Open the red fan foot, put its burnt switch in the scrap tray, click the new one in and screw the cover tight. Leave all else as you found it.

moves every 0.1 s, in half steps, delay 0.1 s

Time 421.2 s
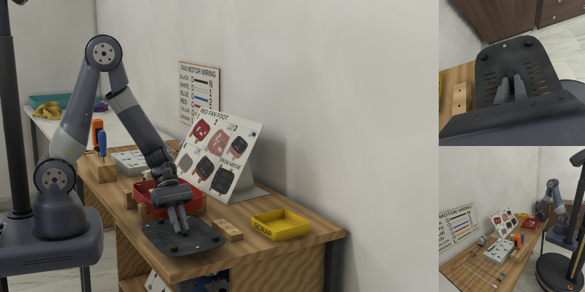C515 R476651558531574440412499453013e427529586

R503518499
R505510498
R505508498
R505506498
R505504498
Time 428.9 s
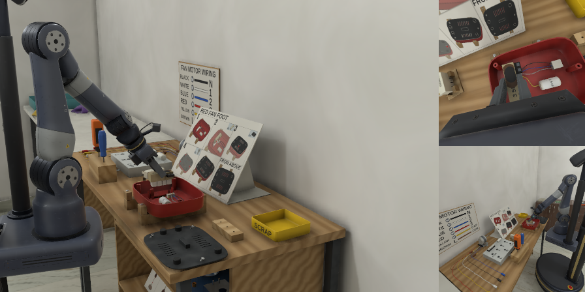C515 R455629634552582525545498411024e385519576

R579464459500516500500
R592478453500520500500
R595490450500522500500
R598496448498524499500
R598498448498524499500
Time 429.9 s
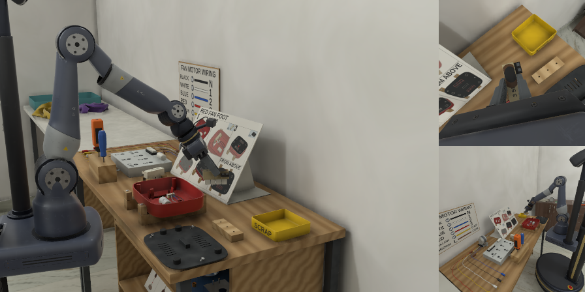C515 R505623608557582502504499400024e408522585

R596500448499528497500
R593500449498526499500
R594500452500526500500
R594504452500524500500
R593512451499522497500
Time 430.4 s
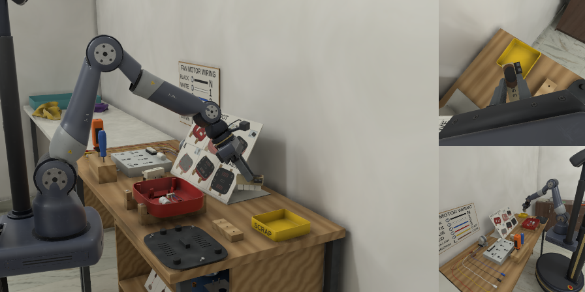C515 R530623594555583488480499402024e428529586

R590524452499522497500
R579536459499520497500
R560550469500518500500
R537554481500514500500
R519548490499510497500
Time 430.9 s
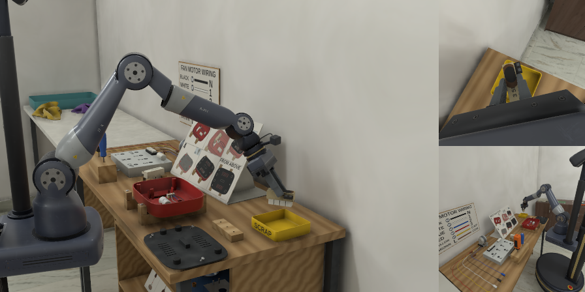C515 R549634584552582478463499407024e446542586

R506532496499506497500
R499514497
R498504499
hold
hold
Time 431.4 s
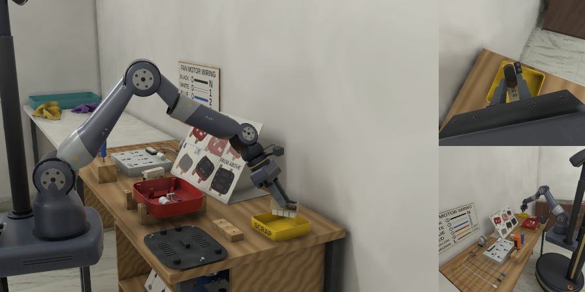C515 R550639584552582476461498408024e449544587

hold
hold
hold
R496496499
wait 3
R494516504
R490536509
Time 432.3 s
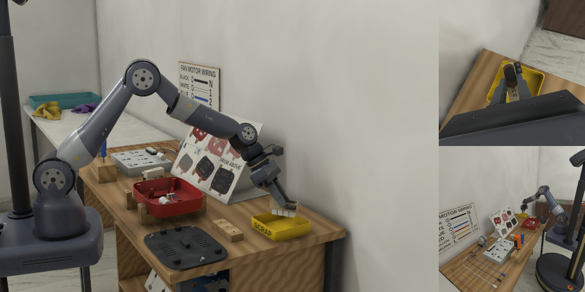C515 R549640584552582476461498408024e449544587

R491544507
R495544502
R498534499
R498522499
R498514499
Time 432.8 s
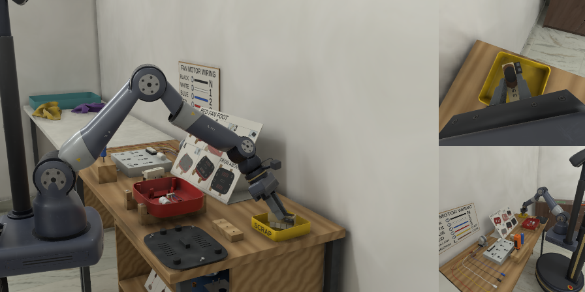C515 R548651585552582476461498408024e453548588

R498508499502500501522
R498506499
R498506499
R500500500
hold
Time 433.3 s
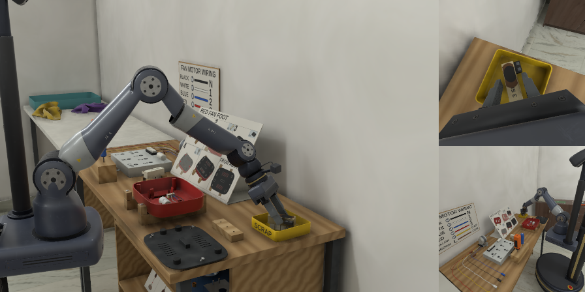C515 R548652585552582477461499408046e453549588

hold
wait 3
R498476499
R496452499500502500500
R490428503500510500500
R482420515502518501500
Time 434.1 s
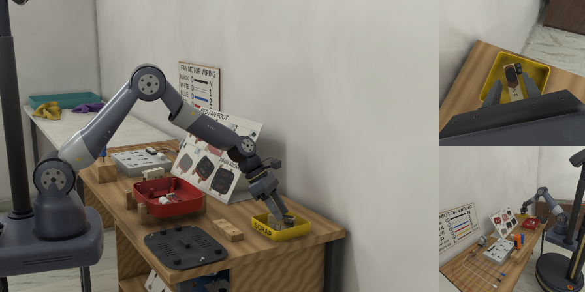C515 R548646585552582476459499409046e449545588

R464422536504524499500
R444438554504530499500
R432460569504534501500
R426478575506534502500
R423492576506536502500
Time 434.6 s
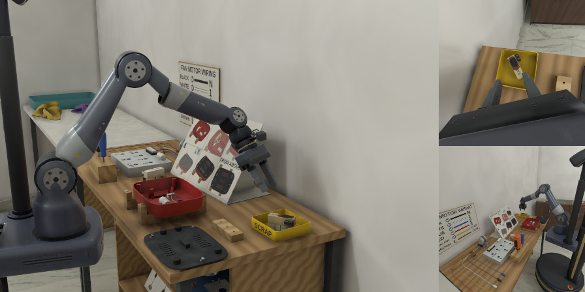C515 R535629599544583466437502422046e438538596

R423498576506536502500
R425500577506536502500
R426502575506538502500
R430502570506538502500
R430502570506538502500
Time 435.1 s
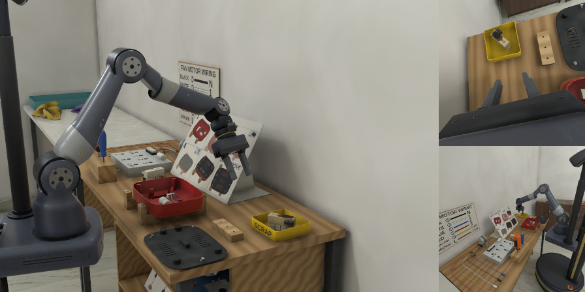C515 R516629620530585457415505448046e433538607

R430502568506538502500
R433502567506538502500
R435502566506536502500
R435502566505536504500
R435500566506538502500
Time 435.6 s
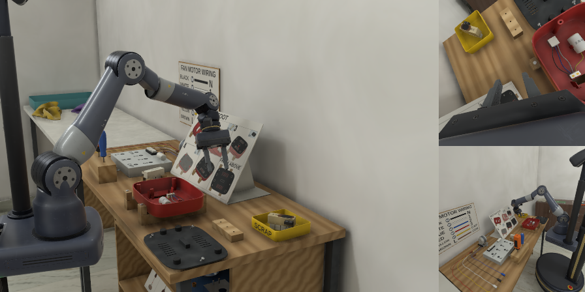C515 R498629639514587453402506481046e431542617

R433500567506538502500
R433500567506536502500
R432500569508538503500
R431500571508538503500
R431500573506536502500
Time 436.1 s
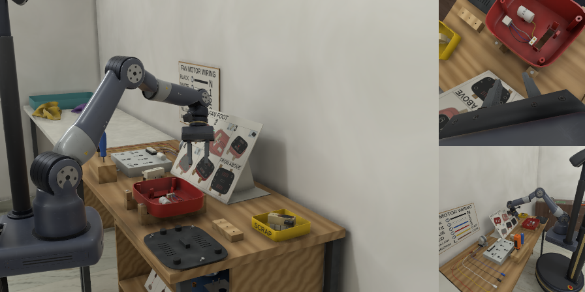C515 R480629659497590456402505517046e429546626

R428500576506536502500
R424498579506538502500
R424498579506538502500
R425500581506536502500
R425504583506534502500
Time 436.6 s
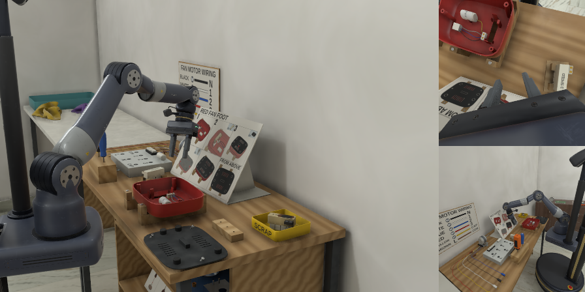C515 R460629681482591464414503550046e425552636

R425508581506532500500
R434516570506528500500
R447524557506524502500
R464528540504518501500
R479528522502514501500
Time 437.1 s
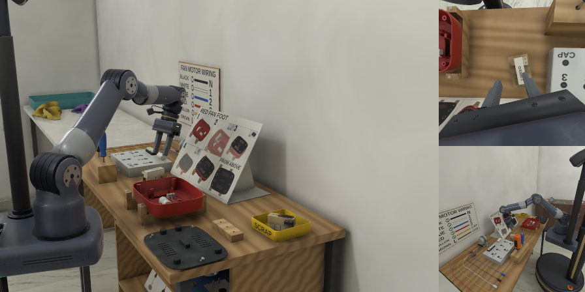C515 R443634701473593473430500571046e421558644

R492516510
hold
R499500497
hold
hold
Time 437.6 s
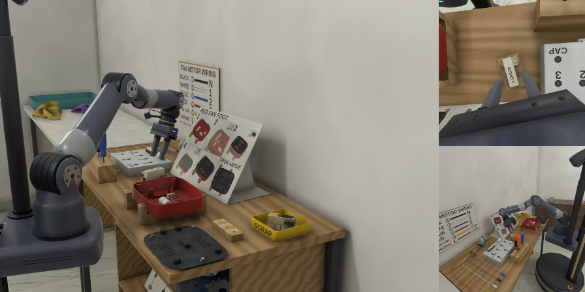C515 R442637703472593475433499574046e421559645

hold
hold
hold
R501498496
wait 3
R494518487502500501500
R489538479
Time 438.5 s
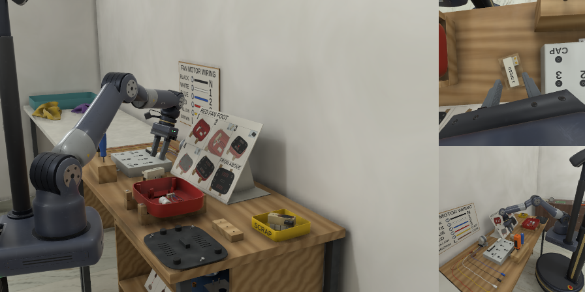C515 R442638702472593475433499574046e421558644

R488546481502498501500
R490548488502498501460
R493542491500500500460
R496530494501500498460
R499514497
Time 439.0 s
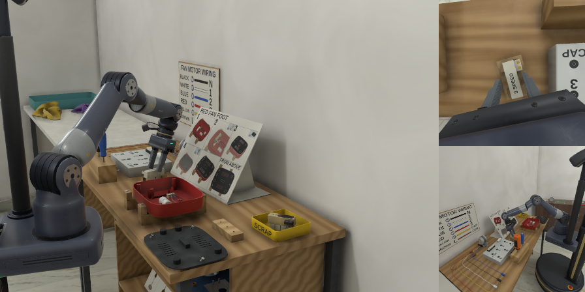C515 R439650699471593476433498574046e420559644

R499502497500500500500
R499498497500500500460
hold
hold
hold
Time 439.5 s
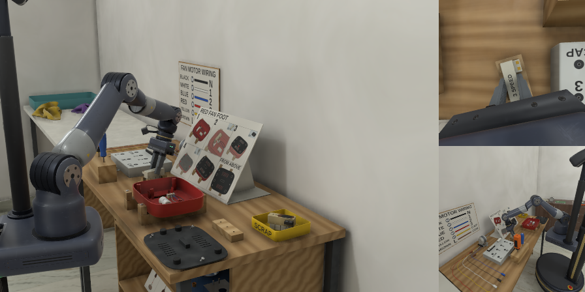C515 R439651699472593476432498574024e420559644

R501486498
R501474498
R499464497
R499462497
R499454497500496500500
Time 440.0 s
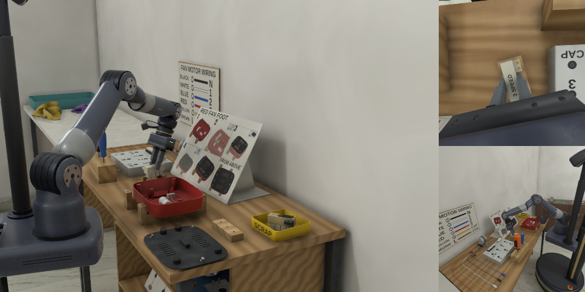C515 R439644699472593476432498574024e420556643

R499448496500490500500
R500450494500478500500
R502454488498468499500
R502462482498464499500
R503464475500462500500
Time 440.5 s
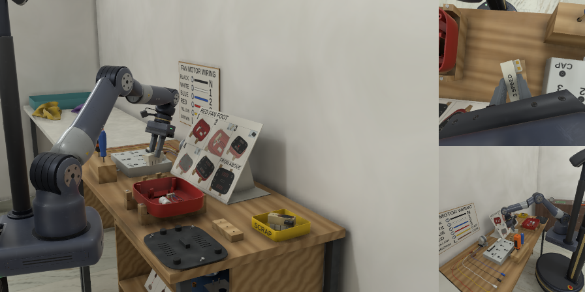C515 R440632697478593470418499557024e417553641

R505470470500462500500
R505476468500464500500
R506480466500464500500
R508484467500462500500
R508488467498462499500
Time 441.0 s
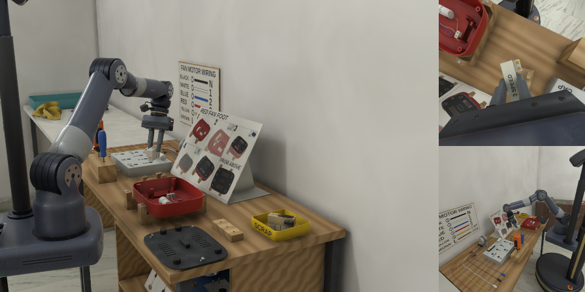C515 R441626688489593465403498524024e413546635

R506488466498464499500
R506490466500464500500
R508492467500464500500
R507494469500464500500
R505494468501462498500
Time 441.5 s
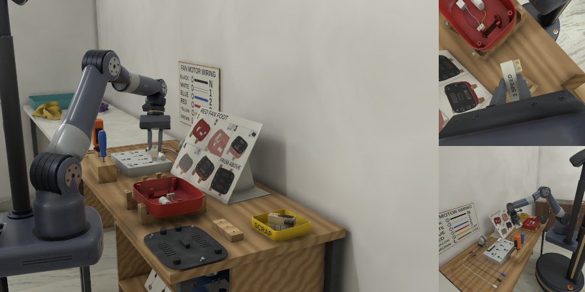C515 R443624680502593463401498490024e409539629

R505496468501462498500
R507496470500464500500
R507498470500464500500
R507498469500464500500
R507498470500464500500
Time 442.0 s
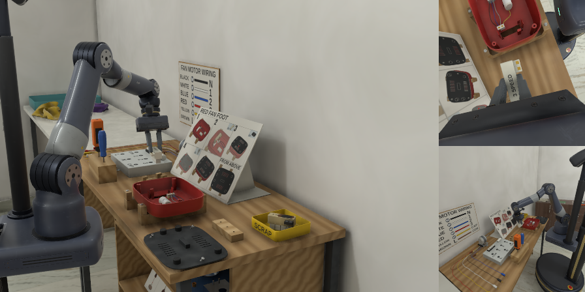C515 R445624672514593465409498458024e406534623

R507498470500464500500
R507498470500462500500
R507498470501462498500
R507498470501464498500
R507498470500464500500
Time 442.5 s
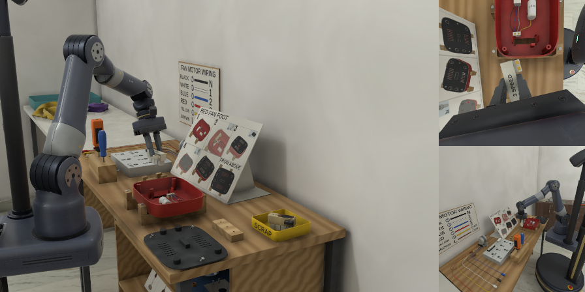C515 R447624664526593474432498427024e401527612

R507498470500464500500
R505498470500464500500
R505498468500464500500
R507500469500464500500
R507500469500462500500
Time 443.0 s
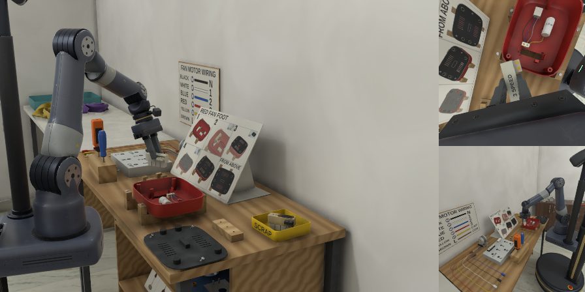C515 R448624657533593483458498409024e399524603

R507500469501464498500
R508500467501464498500
R509502465500464500500
R507502464500462500500
R507502464500464500500
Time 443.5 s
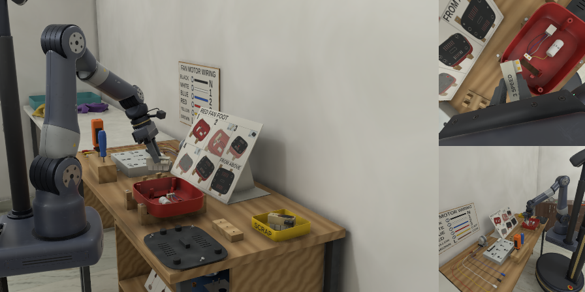C515 R450624647537593497496498400024e394520589

R507504464500464500500
R509508463500464500500
R509512463500462500500
R507516464499462497500
R505522468499464497500
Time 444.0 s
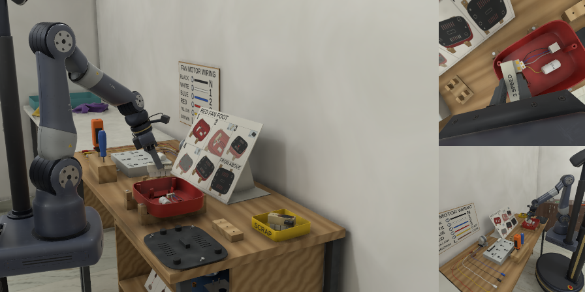C515 R452627638536593510530498405024e390519581

R504530476500466500500
R503534486500476500500
R502534494500488500500
R501520498
hold
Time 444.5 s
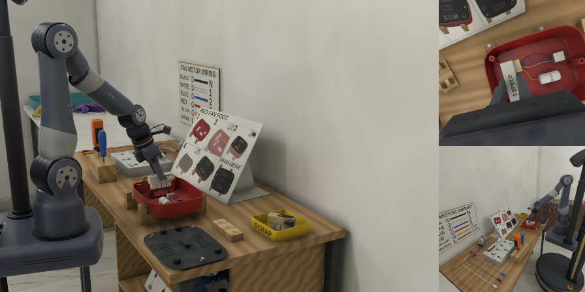C515 R453635634533593516547498412024e392520583

hold
hold
R500500500
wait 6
R500500500
hold
hold
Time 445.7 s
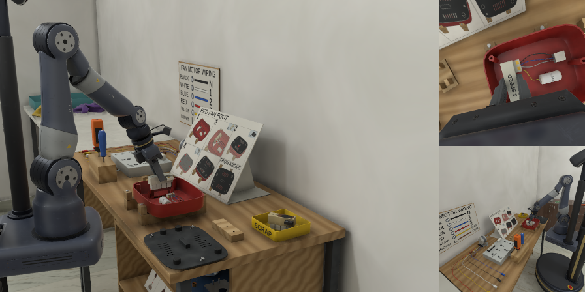C515 R453636635533593516547498412024e392520583

R501500498
R501502498500498500500
R499514497499498504500
R499524497496498505500
R500526500
R500526500499500502500
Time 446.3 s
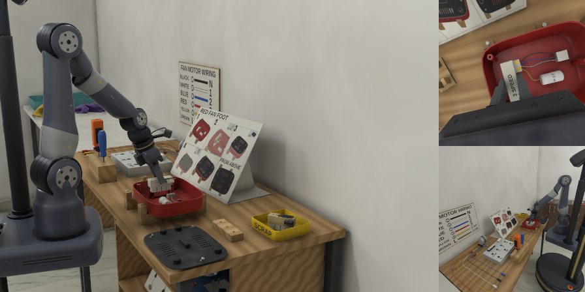C515 R453639634531594515549498413024e396520587

R501522498
R501518498
R499516497
R500516500
R500512500
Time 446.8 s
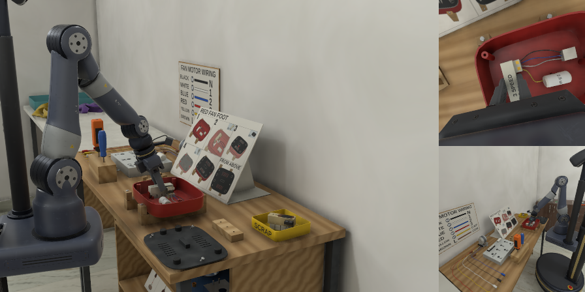C515 R453645634530594515549498413024e400521591

R501512498
R501514498
R501514498
R501516498
R501520498
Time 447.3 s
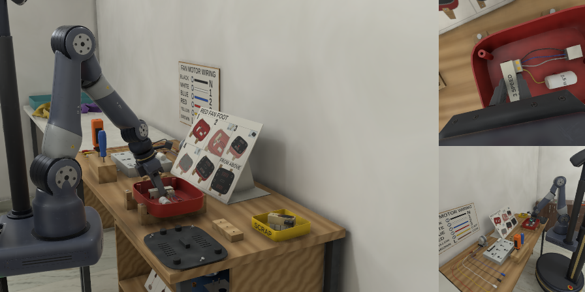C515 R453647635531594516548498412024e402522592

hold
hold
R501514498
R501508498
R501500498
R501496498
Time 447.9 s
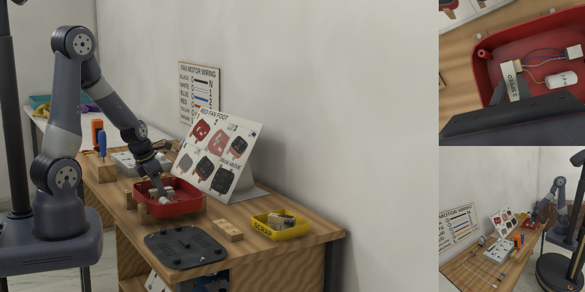C515 R453647634531594516548499412024e401522592

R500494500
hold
hold
R500494500497500501522
R500492500
R501474498
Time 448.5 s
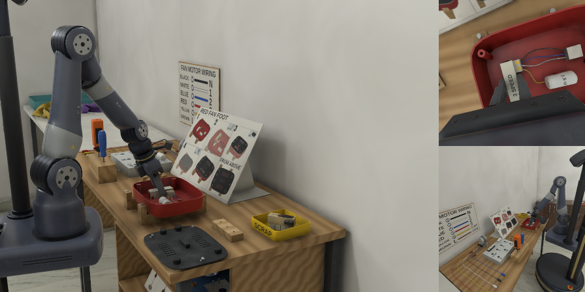C515 R453647635531594515548498412031e401521592

R499458496
R502440490498506499500
R508432479499514497494
R517444455498522495500
R527464431496532492500
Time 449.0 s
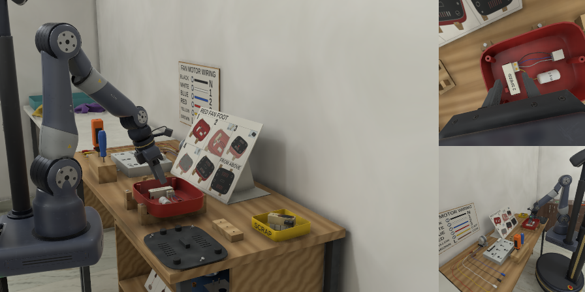C515 R454633631533594512542497409040e390519580

R531480422497536490500
R529490421497536490500
R528496425497536490500
R526498429497534490500
R525498431495534490500
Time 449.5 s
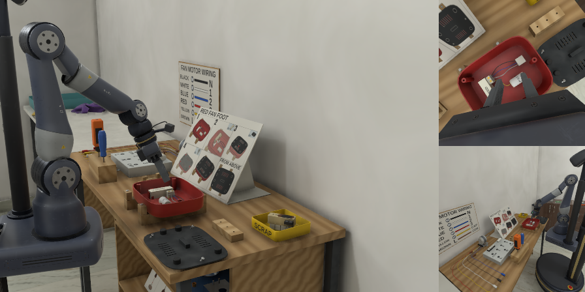C515 R461629611542591498510492401040e385519576

R525498432495536490500
R524500434497536490500
R522500435497536490500
R522498435495536490500
R521498437495536490500
